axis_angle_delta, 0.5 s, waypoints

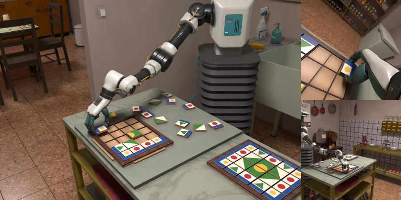R 547 -635 56, -1 0 -100, 65 -76 0, 46, tips 15 17 124, 24 78 126, 7 78 125, -10 43 56, -22 41 51. Base. Camera 1665 -304 751, -89 -8 -45, -7 100 -3

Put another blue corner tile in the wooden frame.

position: 0.0 0.1 -0.6; rotation: -0.42 -0.74 -0.52 0.1; gripper: 3.1; thumb: 0.0 1.2 -0.1; index: -0.1 -0.5 0.0; middle: 0.0 -0.6 -0.1; ring: 0.0 0.0 0.0; little: 0.1 0.0 0.0
base: 0.0 0.0 0.0
